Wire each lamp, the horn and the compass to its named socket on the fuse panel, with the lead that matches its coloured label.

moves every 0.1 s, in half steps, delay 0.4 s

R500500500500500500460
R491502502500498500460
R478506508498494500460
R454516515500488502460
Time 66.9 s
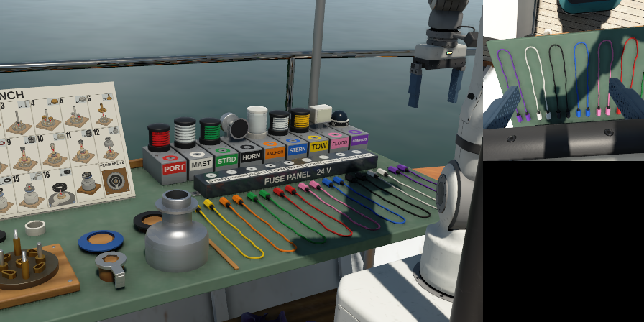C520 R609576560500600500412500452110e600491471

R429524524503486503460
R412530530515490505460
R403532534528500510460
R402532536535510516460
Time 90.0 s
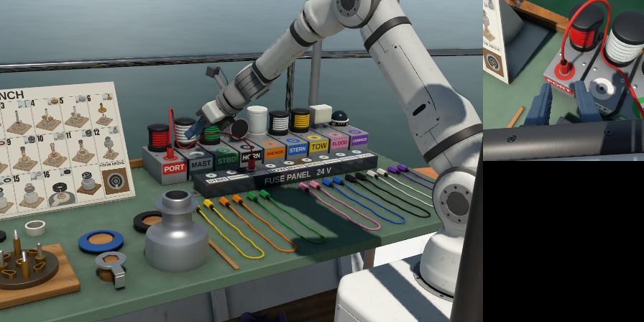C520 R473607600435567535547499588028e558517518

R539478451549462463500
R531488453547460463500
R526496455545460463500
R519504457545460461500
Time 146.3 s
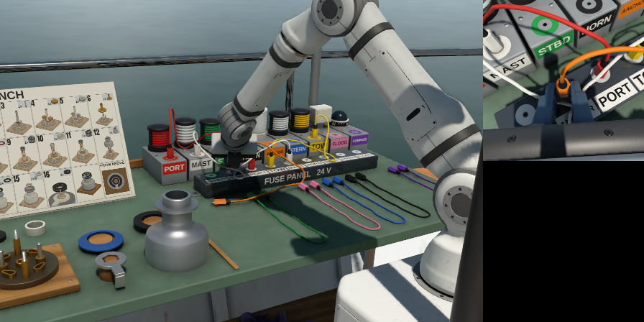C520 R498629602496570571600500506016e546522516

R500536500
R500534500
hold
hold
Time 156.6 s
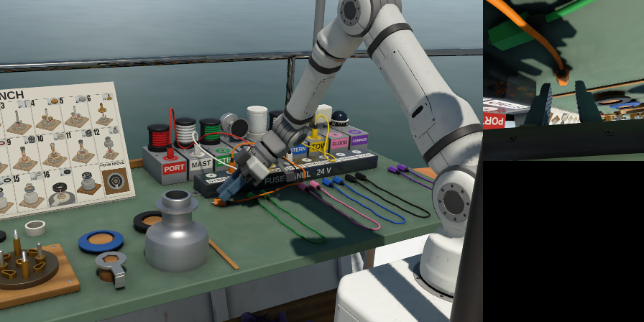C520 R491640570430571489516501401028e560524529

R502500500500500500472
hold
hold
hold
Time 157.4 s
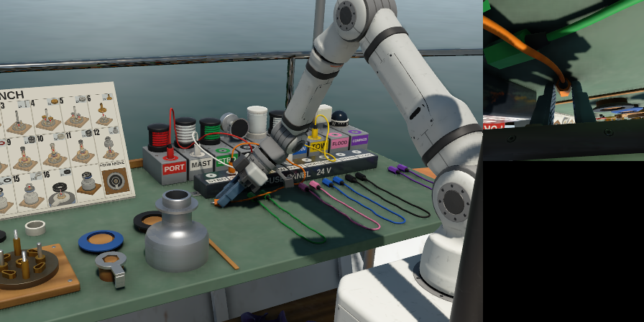C520 R491643571430571489516501401017e559526531

R501482496502500500500
R506460493503502503500
R513422488507502506500
R519394488513502507500
R526376493519502508500
R532374503527500508500
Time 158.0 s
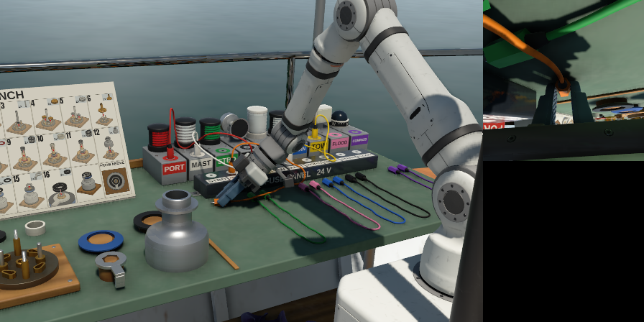C520 R491642570430571489516501401016e559526530

R539378517544498505500
R544384526562496499500
R544402532572494489500
R544420542576492482500
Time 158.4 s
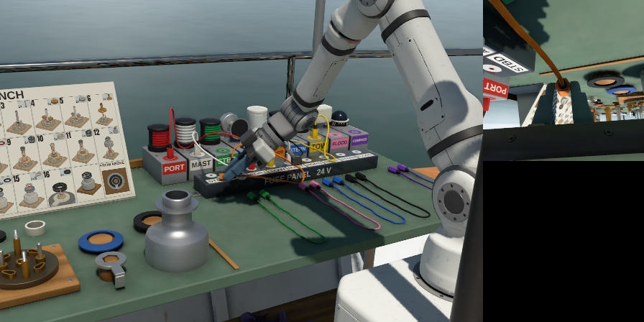C520 R494622568427568497514511402016e568512518

R544436552573492473500
R545446559569492466500
R546458563562492458500
R544468571557494455500
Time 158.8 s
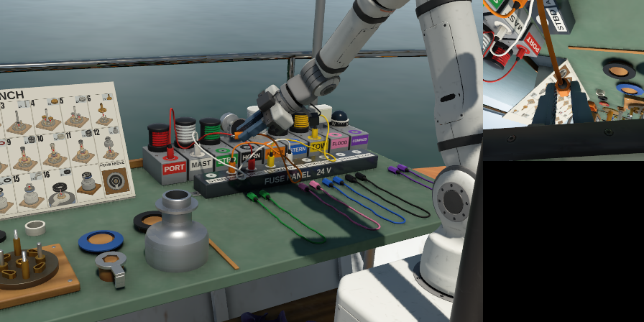C520 R503598573428565522517548414016e580499500

R541478574549494451500
R538486572542494450500
R533496575534494448500
R533504577528496445500
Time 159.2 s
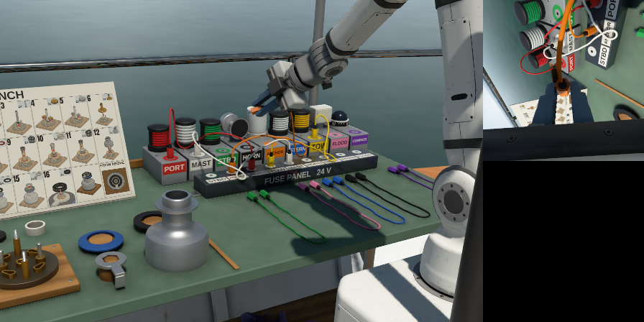C520 R513587584441563550538576448016e585495490

R530514580521494441500
R528524580514492437500
R523532583508490436500
R518538586504488435500
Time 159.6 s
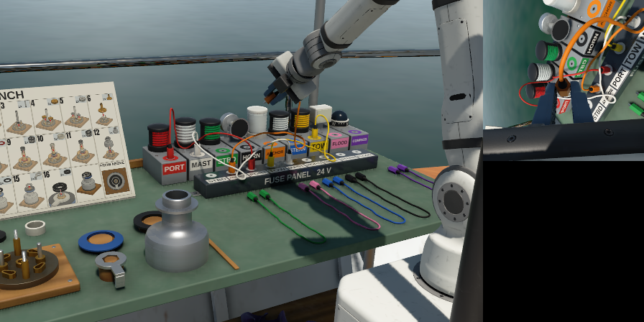C520 R521584599461563567567570473016e583496493

R511550590498490442500
R504564597496492452500
R495576597497494467500
R487580589498498481500
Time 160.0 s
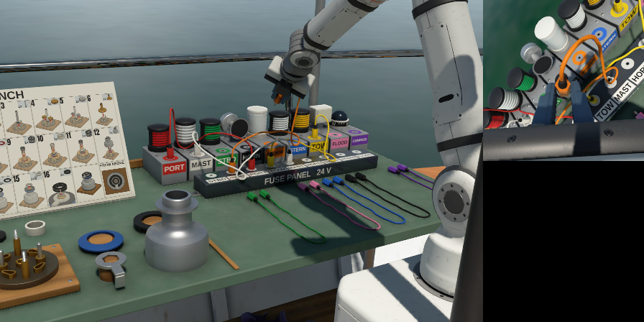C520 R528588616486567573592537483016e576502504

R483566568
R482548543
R487524522
R494508507
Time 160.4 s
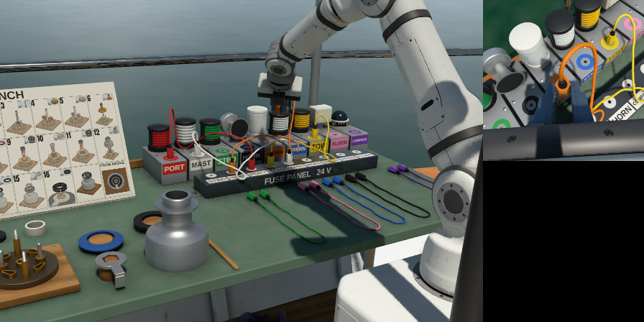C520 R529601635506571570599502489016e566516523

hold
hold
hold
R500500500
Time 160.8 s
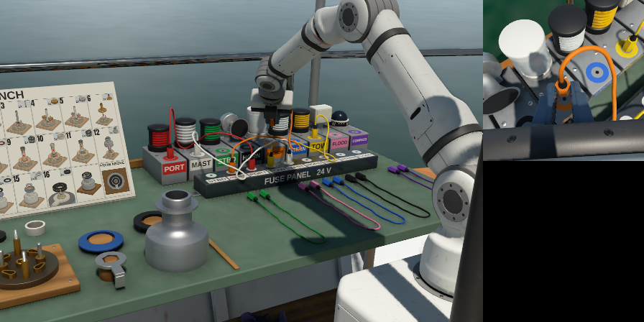C520 R526612646509571570599499488016e561528533

R500504500
R500524500
R500542500502500500500
R500546500
R498536500
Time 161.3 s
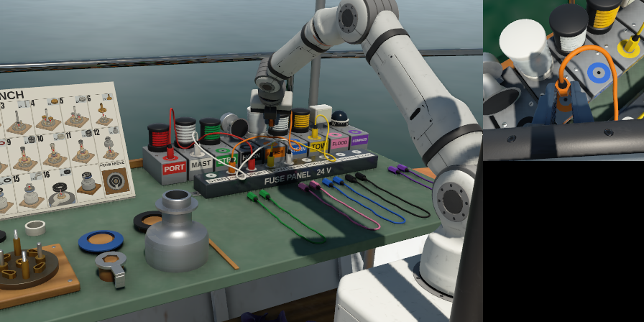C520 R526612646508571570599500488016e561528533

R500524498
R500518498
R500516500
R500516500
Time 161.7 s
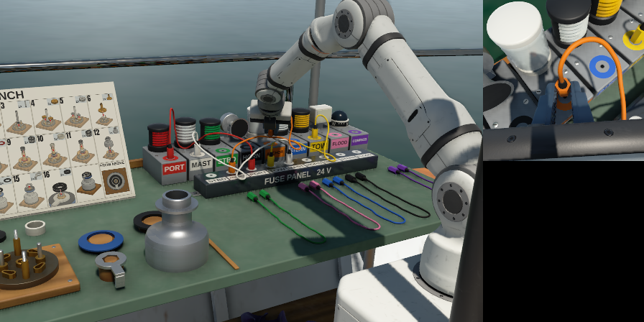C520 R526620646508570571599500488016e559531535

R500520500
R500526502498500500500
R500534502
R502540502496500501500
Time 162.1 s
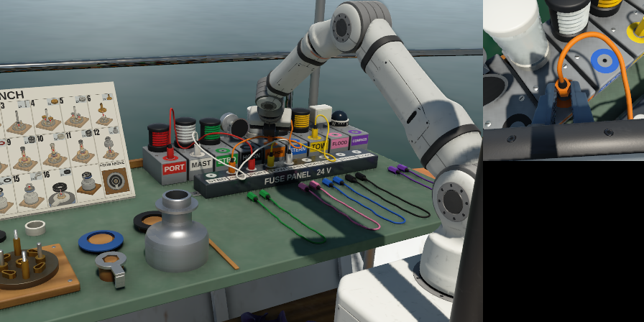C520 R526623646508570571599500488016e559533536

R502532502
hold
hold
R502514500
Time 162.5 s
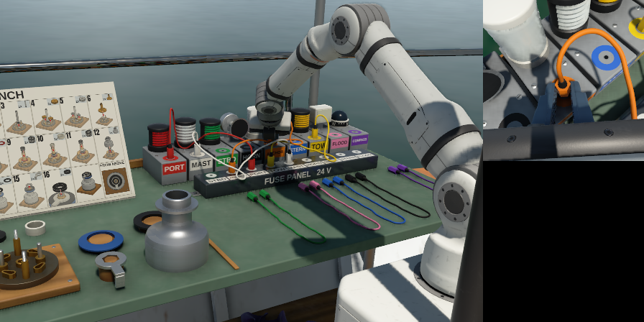C520 R526626646509570571599500488016e558534537

R500500500496500499500
R500496500
hold
hold
R500496498500500500512
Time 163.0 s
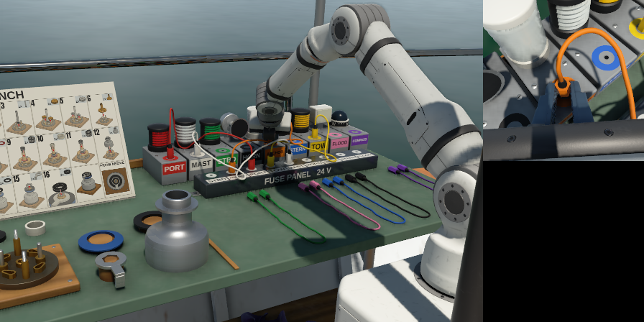C520 R526626646508570571599500488016e558534537

hold
hold
hold
hold
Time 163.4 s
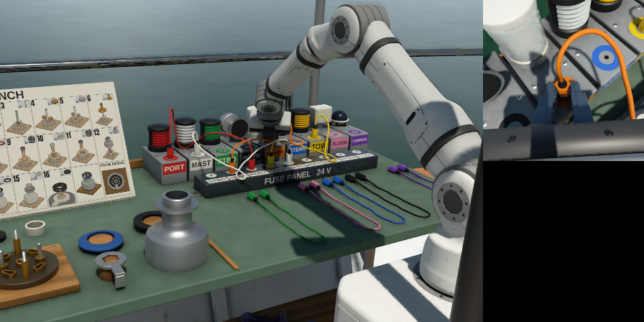C520 R526626646509571570599500488016e558534537

hold
hold
R501486488
R500468473500498500500
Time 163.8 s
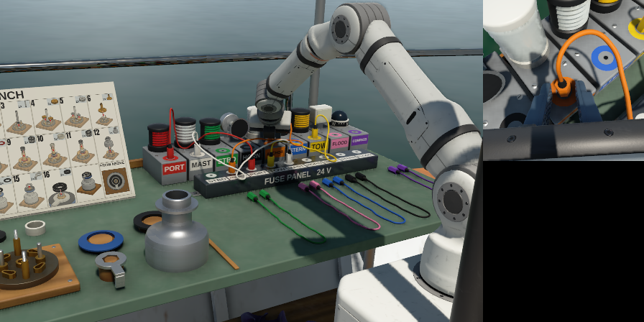C520 R526625646508571570599500488028e558533537

R499440447500496500500
R502422427500494500500
R508412414502494502500
R516410407500498508500
R530416406499510524500
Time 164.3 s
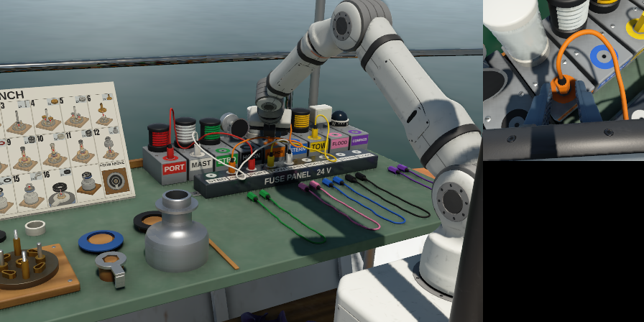C520 R526622643508571570599500489028e559530535

R544424409497522540500
R552442421496532554500
R555458436494540564500
R558476451490544567500
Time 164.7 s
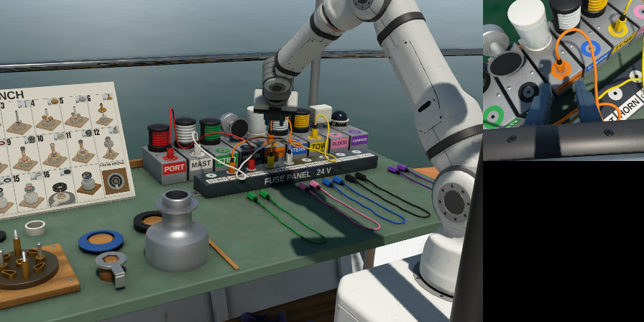C520 R527605626504570571600502493028e565514519

R561486462488546567500
R564498471486548565500
R564508477485548562500
R565516483483550560500
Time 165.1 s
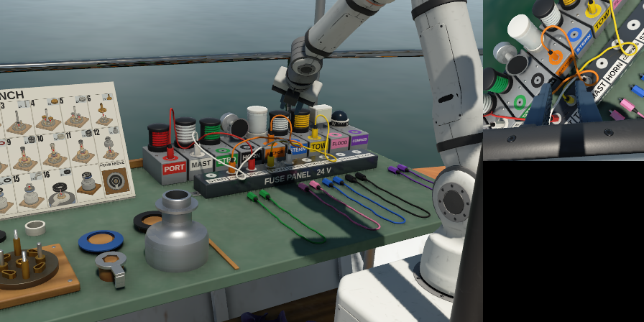C520 R536592609492570571589537473028e579500501

R564520489483550560500
R559526494484548556500
R556530498483546552500
R553532501481544549500
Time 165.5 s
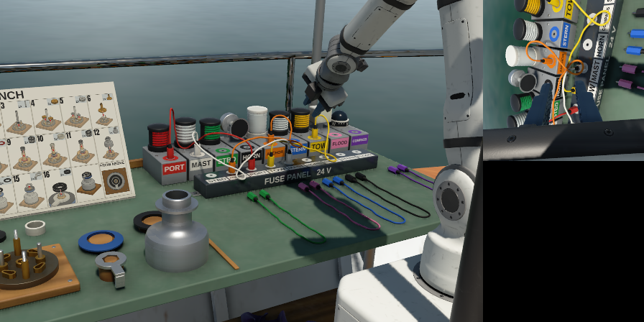C520 R549591602482570569548567444028e588496493

R552534505481544549500
R552538507481546551500
R547540510481546551500
R545542512479544551500
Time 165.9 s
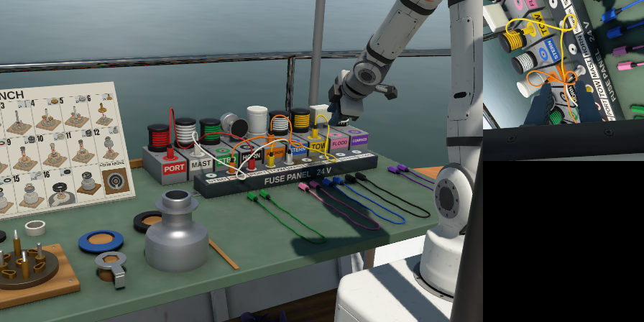C520 R562597601477569568496569428028e592495493

R542548515479542551500
R541554519479544551500
R538564525480542547500
R532576531480532537500
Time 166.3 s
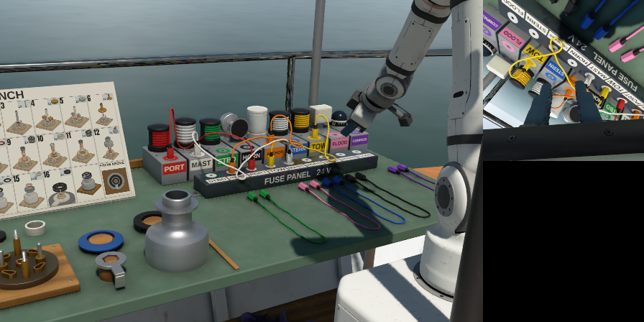C520 R572604602473569567450549429028e595497499

R523584536483522523500
R510570531487510512500
R500544520
R498518508498500500500
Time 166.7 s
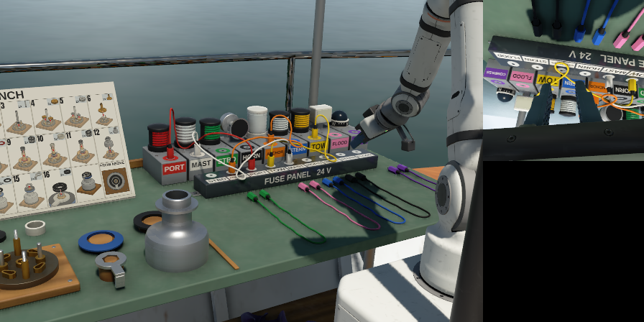C520 R581616606468568566418515445028e599502511

R500506502
hold
hold
R494514507
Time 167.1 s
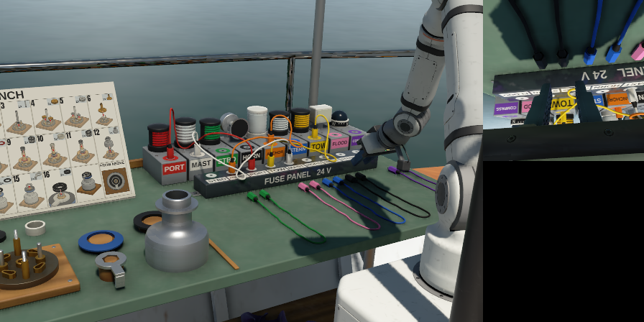C520 R583630612466570563412500453028e601511525

R488528516
R485536521
R486536519
R489534514
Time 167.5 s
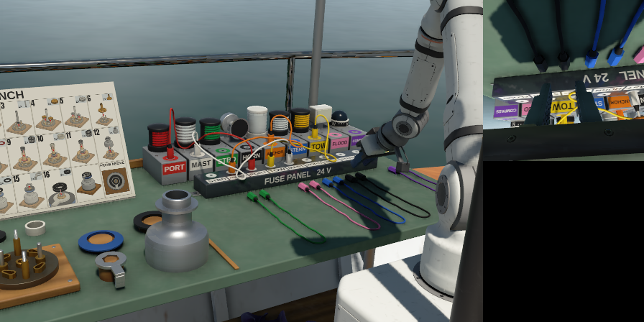C520 R583631613467571563412501453028e601511526

R494534509500502500500
R499526504
R500516500
hold
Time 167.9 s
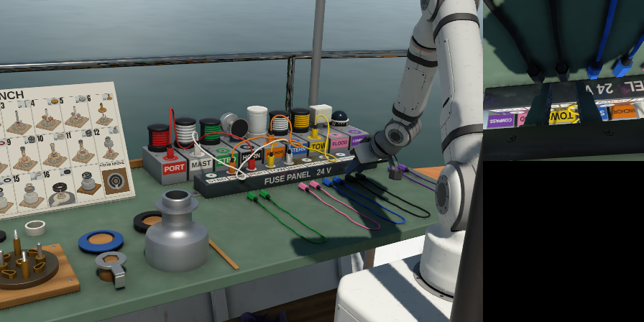C520 R580638617467571563412500453028e599516532

hold
hold
R500498500500500500472
hold
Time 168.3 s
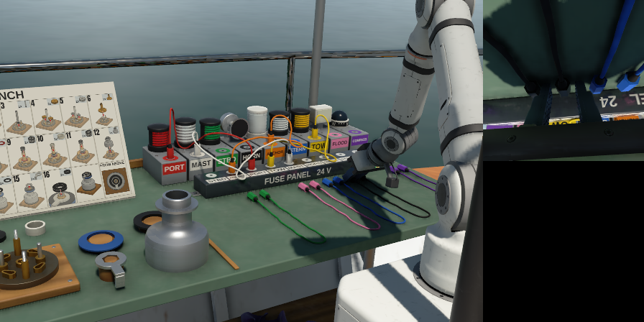C520 R580643617467571563412500453028e599520537

hold
hold
hold
hold
hold
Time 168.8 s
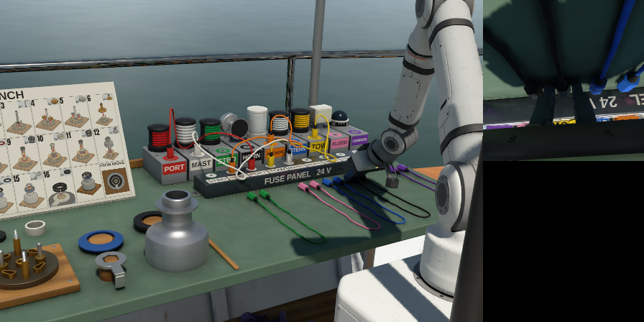C520 R580643617467571563412500453017e599520537

hold
R500482500502500500500
R500460500506500499500
R500422500512500501500
R496394499516500501500
R494374499518504502500
R490370500517510506500
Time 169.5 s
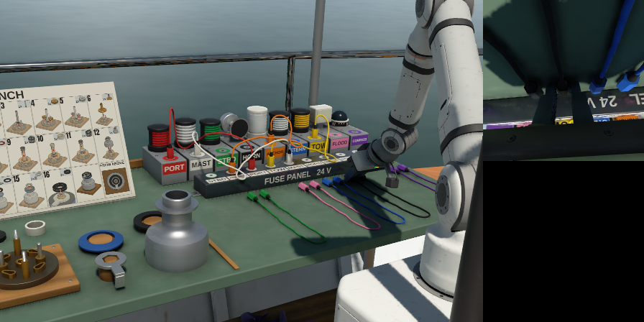C520 R580642618467570563412501453016e599520536

R484376501508528518500
R481386502499546533500
R479408502489558543500
R481428502483560550500
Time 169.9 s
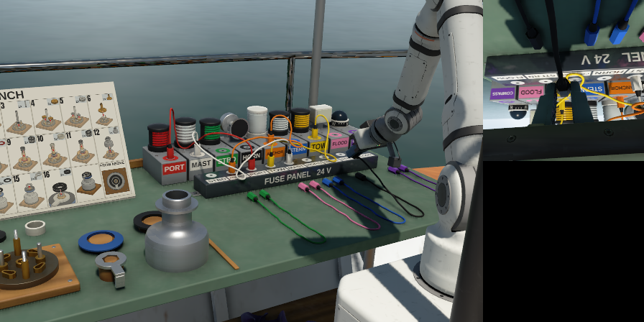C520 R579622617468563570411505455016e598509523

R481448504480556553500
R479460504478554555500
R479470504476552556500
R477478503476548556500
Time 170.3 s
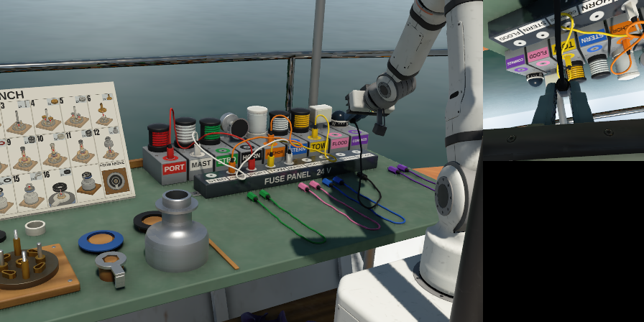C520 R576598618478557579402486483016e595500506

R479488504476544554500
R481494504477538550500
R479500504475536550500
R478504506472538555500
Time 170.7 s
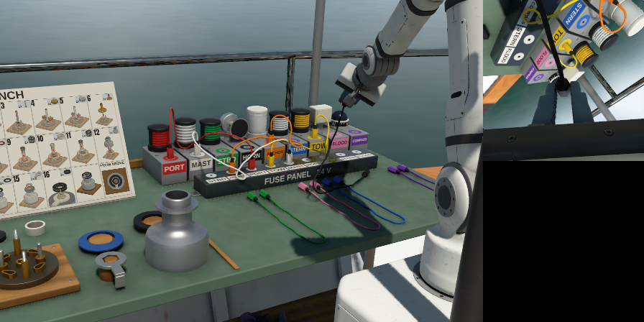C520 R571589618486562577417450525016e593497500

R478510508469540557500
R478514508467540556500
R478520508467538558500
R478524508467538558500
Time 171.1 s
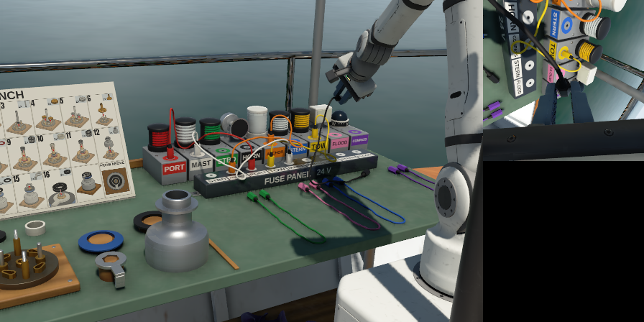C520 R567587619483569570452431555016e592498501

R477528509465536558500
R477532511463536557500
R477542513463536557500
R476552517461534557500
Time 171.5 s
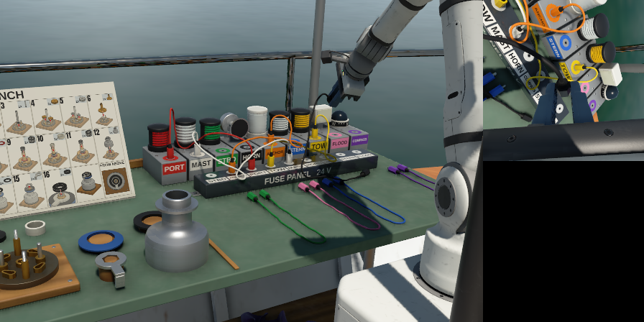C520 R563590621471574561501437578016e592500507

R472570525466528546500
R469590532473516529500
R473586529483506515500
R483562521490502506500
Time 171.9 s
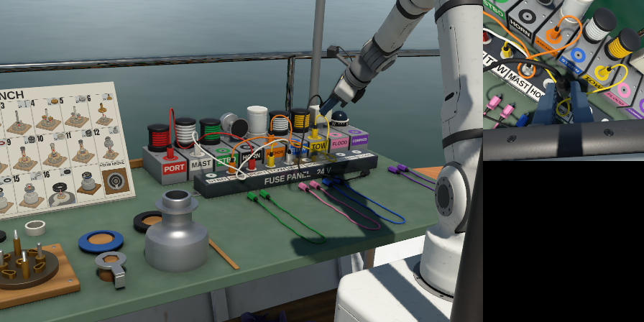C520 R558598623454573551544468584016e593505516

R494532511
R497512503
hold
hold
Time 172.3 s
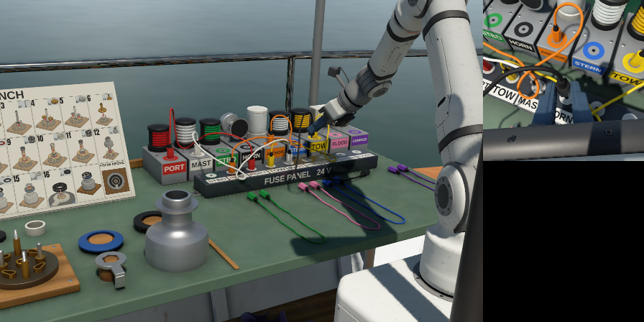C520 R552614629443570543559498581016e592516531

hold
hold
hold
hold
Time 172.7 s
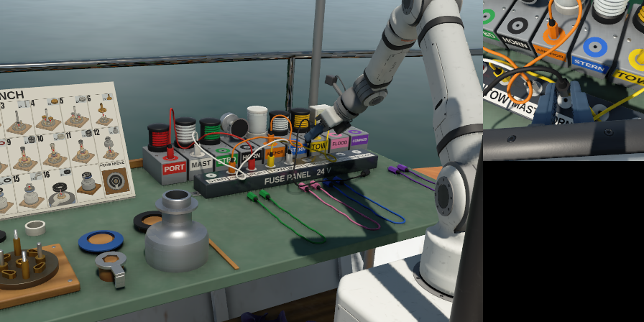C520 R551619631443570543560499580016e591519535

hold
R503506486
R505516477
R504528480
R502538490
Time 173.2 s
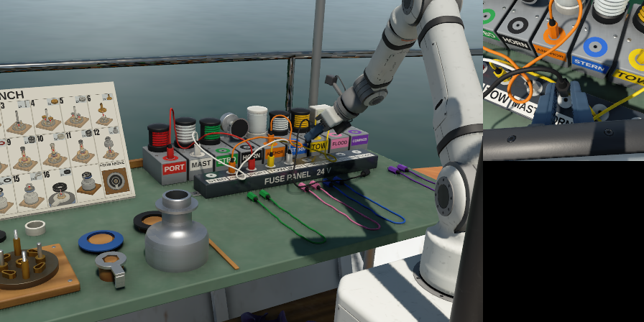C520 R551619631443570543560499580016e591519535

R498538498
R500532500
R499520504
R498512510
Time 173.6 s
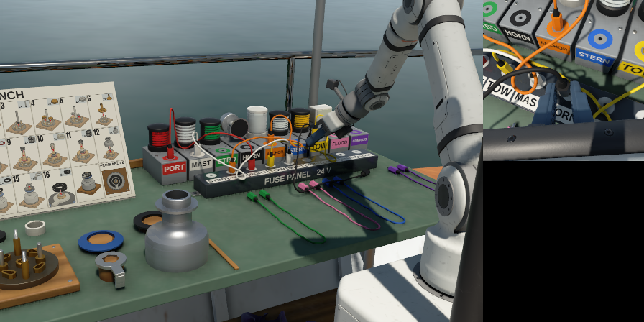C520 R551622627443570543560499580016e591518534

R497504512
R497500514
R497498512
R498500508
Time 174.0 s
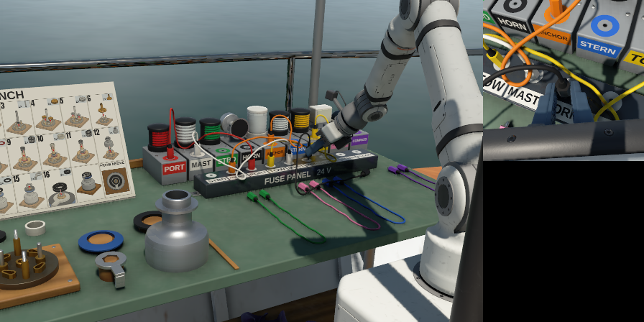C520 R551628628443570543560499580016e591522538

hold
R500502500
R500506500
R500512500
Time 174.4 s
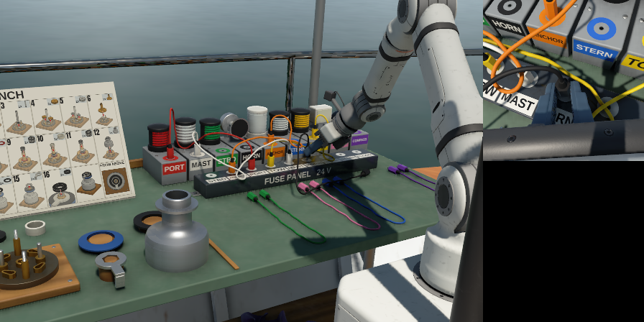C520 R551629630443570543560499580016e591523539

R500518500
R500526500498500500500
R500532502497500497500
R500536502
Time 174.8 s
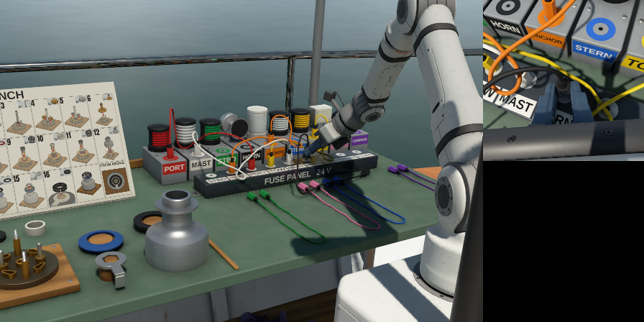C520 R551629631443570543560499580016e591524540

R498536502
hold
hold
R500512500
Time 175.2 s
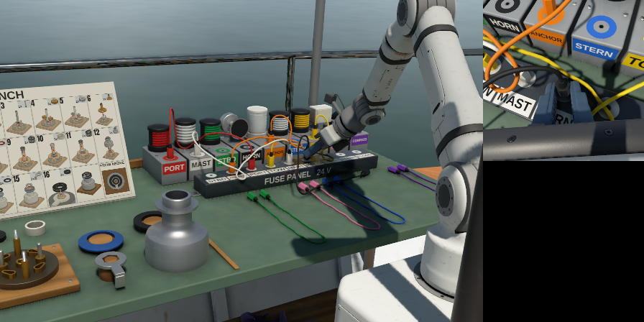C520 R551631631442569543559499581016e591525541

R500498500497500497500
R500496500
hold
hold
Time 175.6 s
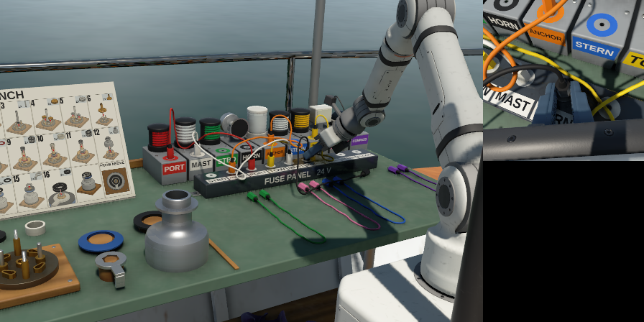C520 R551632631442569543559499581016e591526542

R500496500500500500512
hold
hold
hold
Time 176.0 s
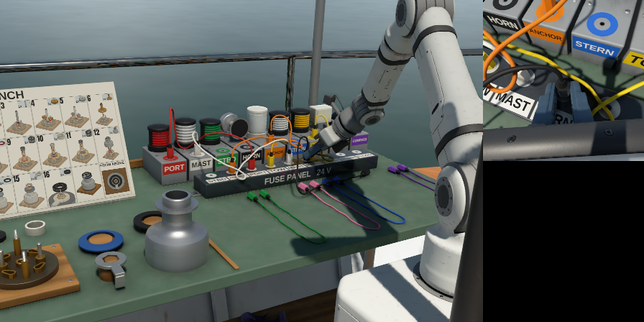C520 R551632631443570542559500581016e591525541

hold
hold
hold
hold
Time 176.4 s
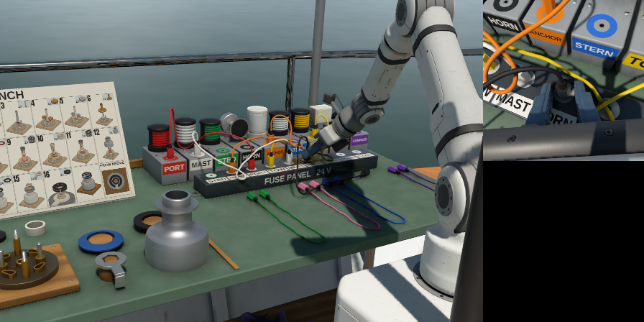C520 R551631631443570542559500581028e591525541

R510486492500502500500
R524468483502504500500
R544440468504508501500
R560420458504510499500
R570408452512508490500
R574408451521502478500
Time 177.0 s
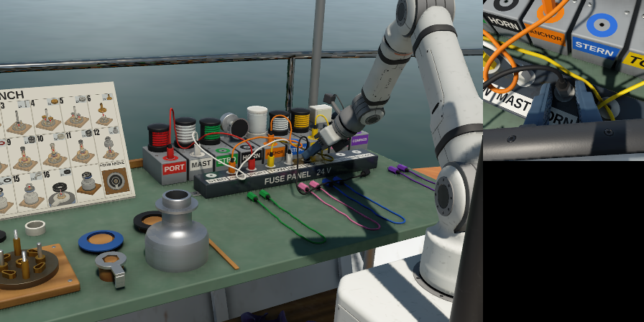C520 R551631630443570542560500580028e591524540

R567424457531492460500
R556442467539484443500
R544462477537478432500
R536474485532476429500
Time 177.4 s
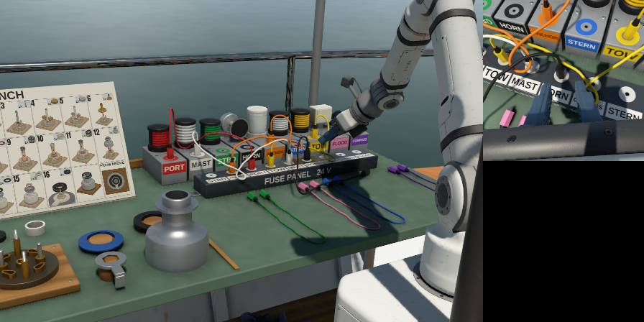C520 R563615622447569549564494576028e596511526

R530486492524474427500
R526496495518474426500
R518504500510476433500
R512510503504478444500
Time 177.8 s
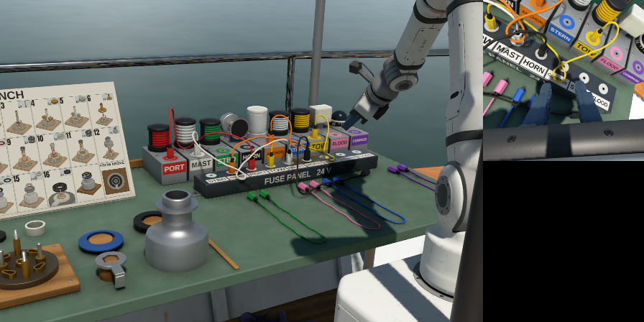C520 R575602614468571563547454575028e597500508

R511516504499478447500
R511524506495476440500
R510530508490474430500
R510536512487474430500
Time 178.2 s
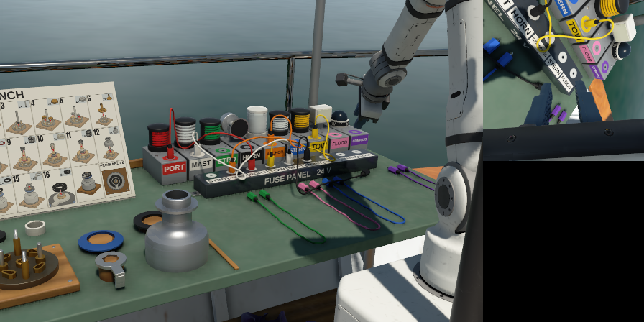C520 R580601613493572569503431572028e594499503

R511542517482474431500
R512548521476474431500
R513560525473476435500
R518578532474484449500
